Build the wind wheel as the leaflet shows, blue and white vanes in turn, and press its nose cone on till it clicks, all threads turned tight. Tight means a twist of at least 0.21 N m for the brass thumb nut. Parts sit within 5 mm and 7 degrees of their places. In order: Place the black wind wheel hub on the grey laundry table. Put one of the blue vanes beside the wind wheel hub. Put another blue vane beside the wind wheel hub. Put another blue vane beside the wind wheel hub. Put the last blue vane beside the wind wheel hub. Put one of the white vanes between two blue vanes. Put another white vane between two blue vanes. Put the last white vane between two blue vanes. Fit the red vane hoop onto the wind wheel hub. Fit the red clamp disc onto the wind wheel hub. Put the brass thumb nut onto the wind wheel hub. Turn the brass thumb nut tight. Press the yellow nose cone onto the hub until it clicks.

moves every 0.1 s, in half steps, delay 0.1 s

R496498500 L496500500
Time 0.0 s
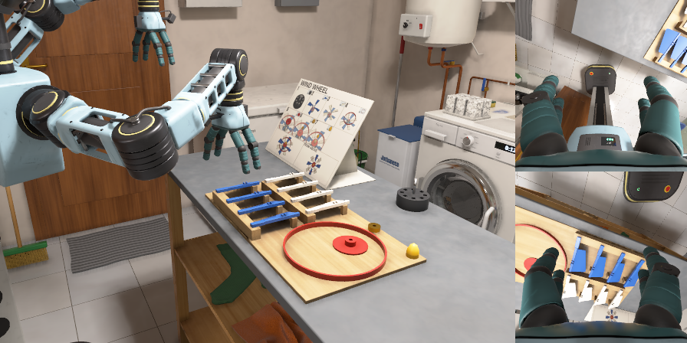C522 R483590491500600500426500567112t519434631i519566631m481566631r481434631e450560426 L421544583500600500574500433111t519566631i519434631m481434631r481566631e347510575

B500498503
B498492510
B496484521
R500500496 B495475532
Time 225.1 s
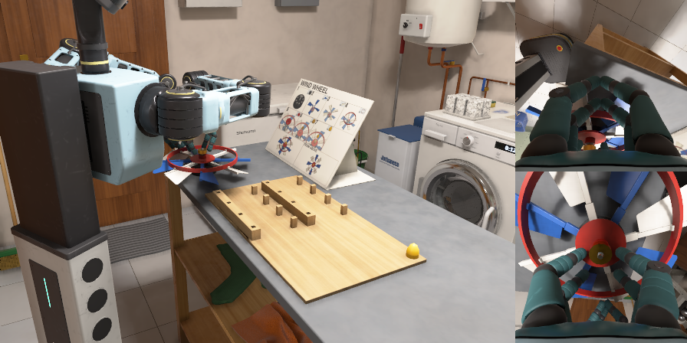C522 R450618595500600499424500435038t518473631i519527631m481526631r481474631e496563534 L427626624513599488566500575000t519505630i519492631m481493631r481507631e351545608

R492498475500346500500
R500498474500346500500 L500504496
R504498472500346500500 Lr500496498
R508500474500346502500
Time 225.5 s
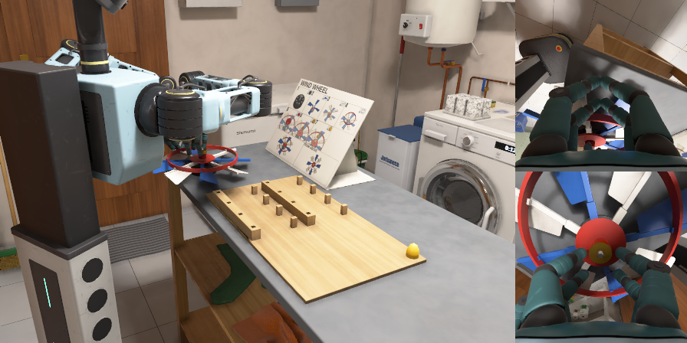C522 R449618592500600500497500400038t518473631i519527631m481526631r481473631e497562533 L427627624513599489566500575000t519505630i519492631m481493631r481507631e352546608

R512500475500346502500 Lm500504498
R515500479500346500500
R519498481500346500500
R523498487500346500500 L500498498
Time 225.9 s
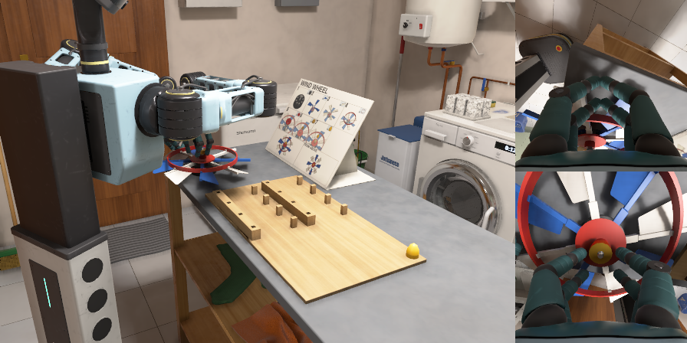C522 R450618589500600500571500430038t518473631i519527631m481526631r481473631e500562530 L427627624513599488566500575000t519505630i519492631m481494630r481506630e352546608

R525498492500346500500 Lt500498499
R524500496500346500500
R524500500500346500500
R522500505500346500500
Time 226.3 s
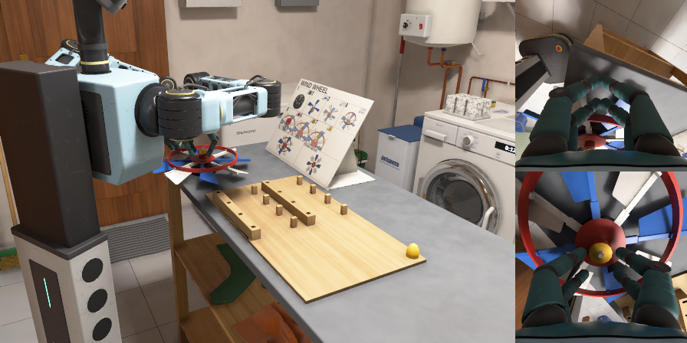C522 R454618587500600500600500504038t518473631i519527631m481526631r481473631e503562528 L427627624513599488566500575000t519505630i519492631m481494630r481506630e352546608

R521498511500346500500 Li500503498
R517498515500344500500 Lm500503498r500497498
R515498517500346500500
R509500519500350500500 Lm500503499r500497499
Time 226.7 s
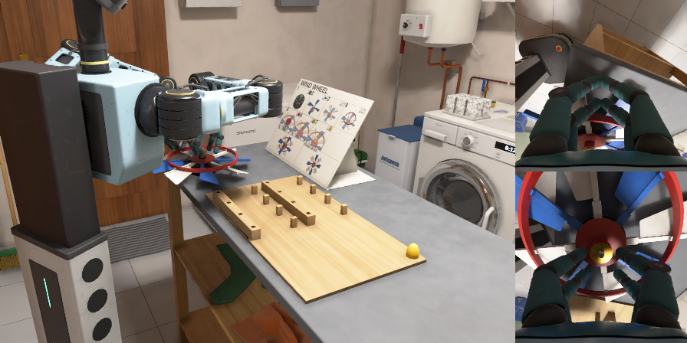C522 R457618589500600500565500576038t518473631i519527631m481526631r481473631e503561528 L427627624513599489566500575000t519505630i519492630m481494630r481506630e352546608

R505500518500358500500 Lm500503499r500497499
R501500516500382500500
R499498512500412500500
R500498506502446500500
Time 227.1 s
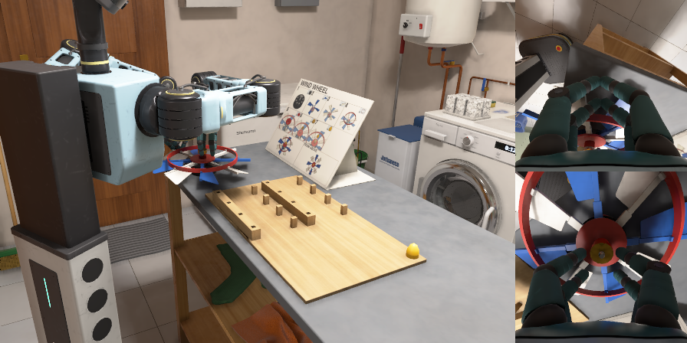C522 R458618592500600500502500600038t518473631i519527631m481526631r481473631e502561529 L427627624513599489566500575000t519505630i519492630m481493630r481507630e352546608

R500498502502472500500
hold
hold
hold
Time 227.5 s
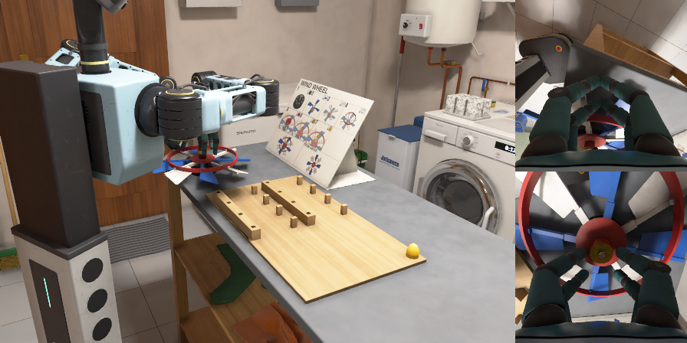C522 R458618593500600500471500596038t518473631i519527631m481526631r481473631e501561530 L427627624513599489566500575000t519505630i519492630m481493630r481507630e352546608

hold
Rt501504500i500496500m500496500r500505500
hold
Rt500504500i500496500m500496500r500505500
Rt500504500i500496500m500496500r500505500
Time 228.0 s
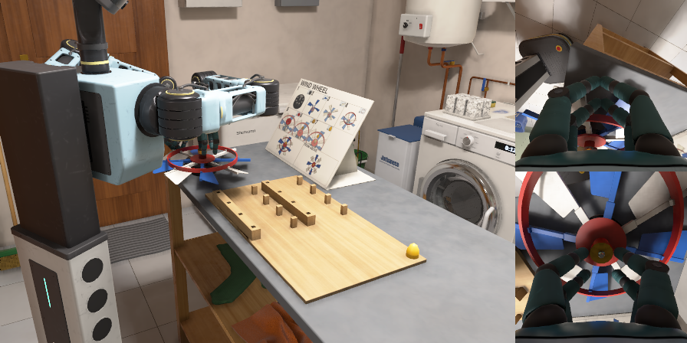C522 R458618593500600500470500596032t519476631i519524631m481524631r481477631e501561530 L427627624513599489566500575000t519505630i519492630m481493630r481507630e352546608

Rt500504500i500496500m500496500r500504500 Lm500504499r500496499
Rt500504500i500496500m500496500
Rt500503499i500494498m500495498r500506498
Rt500512496i500480493m500482493r500519492
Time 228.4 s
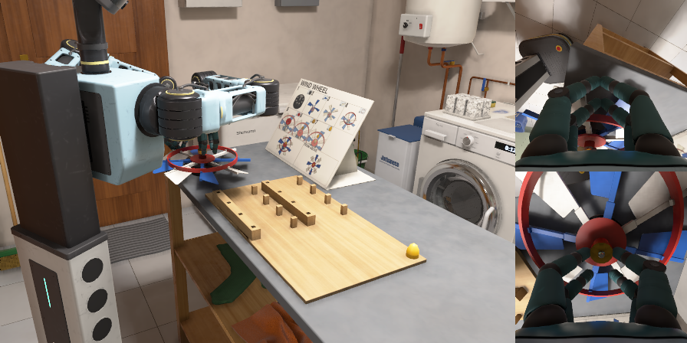C522 R458618593500600500471500596027t519479631i519522631m481519631r481481631e501561530 L427627624513599489566500575000t519505630i519492630m481493631r481507631e352546608

Rt500520491i500469485m500472486r500530485
R500498496500502500500t500517492i500472487m500478489r500523488
R500498496500510500500t500517494i500474489m500489495r500511495
R501498492500534500500t500514495i500478491m500492497r500507497
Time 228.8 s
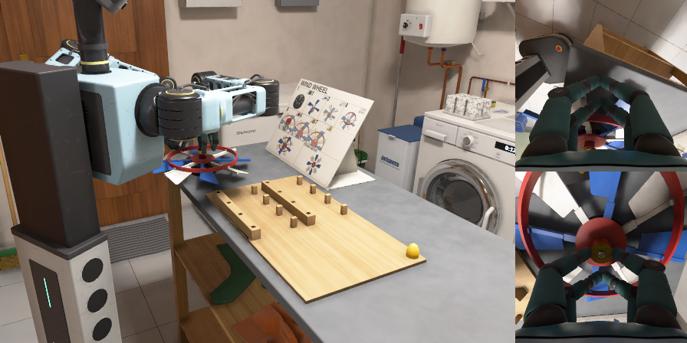C522 R458618593500600500471500596023t519481630i519520630m481506626r481496625e501561530 L427627624513599488566500575000t519505630i519492630m481493631r481507631e352546608

R501498486500562500500t500512496i500480492m500494498r500505498
R499498480500598500500t500511497i500482494m500496499r500504499
R498498476500626500500t500510497i500483494m500497499r500503499
R494498476500644500500t500509498i500485495m500498500r500502500
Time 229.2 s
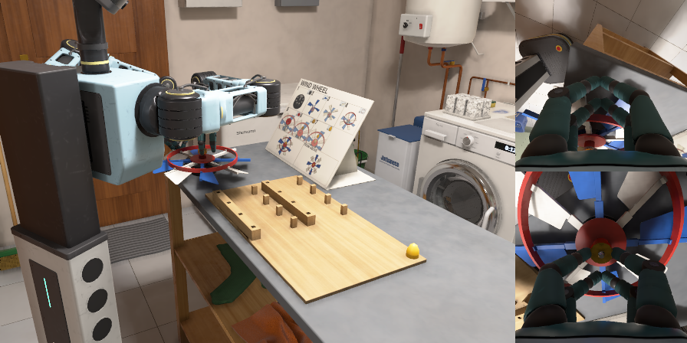C522 R458618592500600500505500600024t519481630i519520631m481507627r481495627e502561529 L427627624513599488566500575000t519505630i519492630m481493631r481507631e352546608

R490498475500654500500t500508498i500486496m500499500r500501500
R485498477500658502500t500507498i500488496m500501500r500499500
R481500481500658502500t500506499i500490498m500502501r500498501
R479500487500658500500t500505499i500491498m500504501r500496501
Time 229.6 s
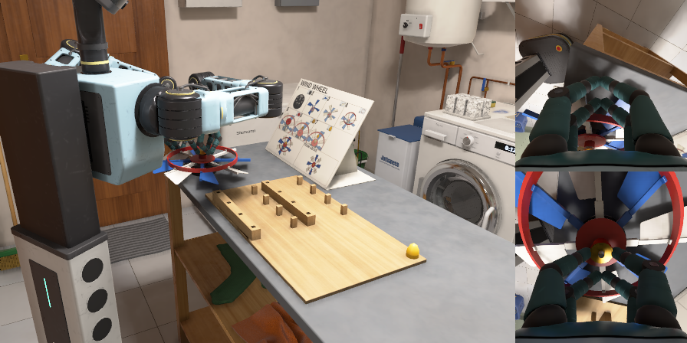C522 R456618588500600500576500565024t518480631i519521631m481508627r481493627e503562528 L427627624513599488566500575000t519505630i519492630m481493631r481507631e352546608

R477500490500660500500i500492498m500504502r500496502
R476500496500660500500t500504499i500493498m500504501r500496501 Lm500503498r500497498
R476500500500660500500i500494498m500504501r500496501
R478500507500660500500t500503499i500495499r500497501
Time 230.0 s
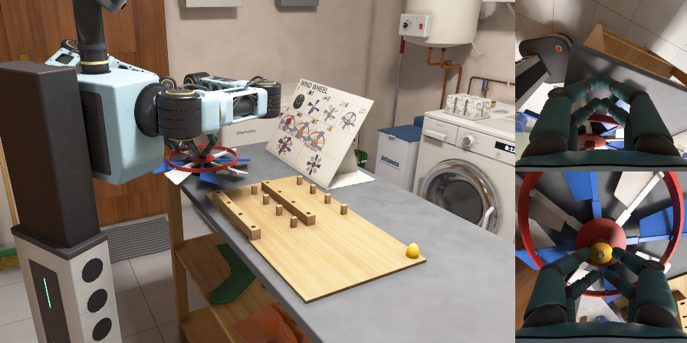C522 R453618587500600500599500486025t518480631i519521631m481512629r481490629e502562529 L427627624513599489566500575000t519505630i519492630m481493631r481507630e352546608

R479500511500660500500t500504499i500494498r500499500e481500515
R483500515500660500500t500506498i500492497m500498499r500502499e481496515
R487500517500660500500t500508498i500490497m500495499r500504499
R493498520500658500500i500489497r500505499
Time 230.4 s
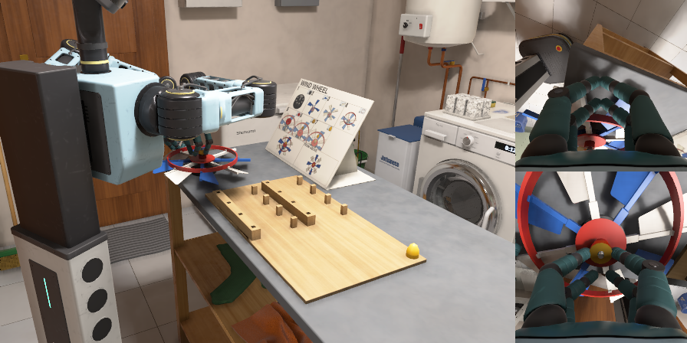C522 R450619590500600500555500416025t518480631i519520631m481513629r481489629e499562531 L427627624513599489566500575000t519505630i519492630m481493630r481507630e352546608

R497498522500658500500t501509498i500489497m500495499r500505499
R503498520500658500500t501508498m500498499r500502499
R507500520500660500500t501506498i500492497m500502500r500498500
R513500517500660500500t500504498i500494498m500505501r500495501
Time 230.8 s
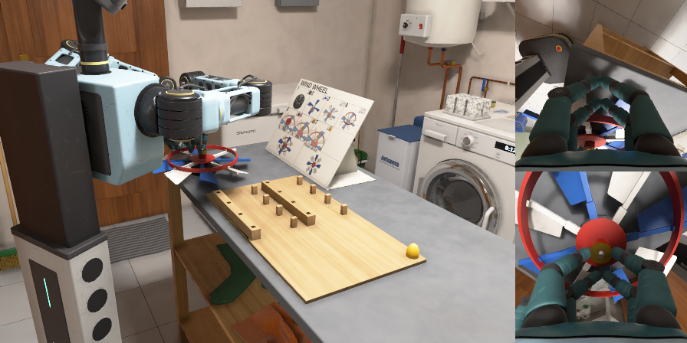C522 R449618593500600499474499403024t519480631i519520631m481509628r481493628e497562533 L427627624513598488566500575000t519505630i519492630m481493630r481507630e352546608

R517500515500660500500t500503499i500495499m500506502r500494502
R521498511500660498500t500504499
R524498508500658498500t500507499i500491498m500498500r500502500
R524498502500654498500t500510497i500487495m500493497r500507497
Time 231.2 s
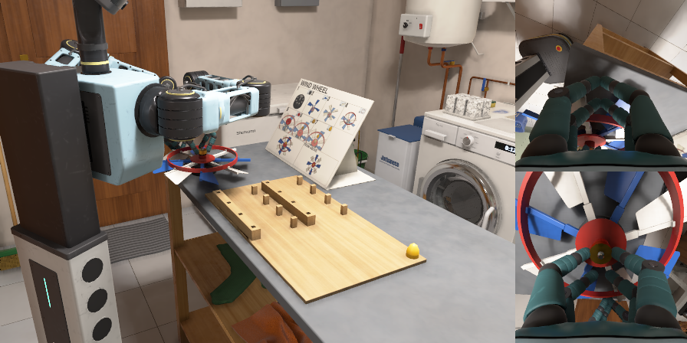C522 R452619596500600499410499456025t518480631i519521631m481514629r481488629e496563534 L427627624513599489566500575000t519505630i519492630m481493630r481507630e352546608

R524500498502648500500
R520500495502622500500t500508498i499488497m500497499r500503499
R514498495502594500500t500506498i499491497m500502501r500498501
R508498495500558500500t500505499i499492498m500504502r500496502
